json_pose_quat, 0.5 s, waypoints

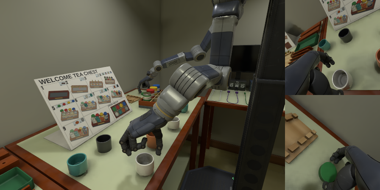R 629 -127 23, 0 0 -100, 100 0 0, 58, tips 15 12 124, 23 85 126, 6 84 125, -10 40 66, -21 39 59. L 238 575 80, 0 0 -100, -92 -39 1, 69, tips 15 -4 124, 24 -88 125, 6 -88 125, -10 -40 66, -21 -40 59. Base. Camera 47 896 368, 48 -82 -30, -87 -50 -3
{"right": {"position": [0.629, -0.127, 0.023], "rotation": [0.000, -0.706, -0.708, 0.002], "gripper": 0.058, "thumb": [0.015, 0.012, 0.124], "index": [0.023, 0.085, 0.126], "middle": [0.006, 0.084, 0.125], "ring": [-0.010, 0.040, 0.066], "little": [-0.021, 0.039, 0.059]}, "left": {"position": [0.238, 0.575, 0.080], "rotation": [0.003, 0.833, -0.553, 0.000], "gripper": 0.069, "thumb": [0.015, -0.004, 0.124], "index": [0.024, -0.088, 0.125], "middle": [0.006, -0.088, 0.125], "ring": [-0.010, -0.040, 0.066], "little": [-0.021, -0.040, 0.059]}, "base": [0.000, 0.000, 0.000]}

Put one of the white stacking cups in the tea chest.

{"right": {"position": [0.628, -0.127, 0.017], "rotation": [0.000, -0.706, -0.708, 0.001], "gripper": 0.048, "thumb": [0.015, 0.017, 0.124], "index": [0.023, 0.077, 0.126], "middle": [0.006, 0.079, 0.125], "ring": [-0.010, 0.040, 0.065], "little": [-0.021, 0.039, 0.060]}, "left": {"thumb": [0.014, -0.005, 0.124], "index": [0.024, -0.089, 0.126], "middle": [0.007, -0.089, 0.125], "ring": [-0.010, -0.040, 0.065]}}
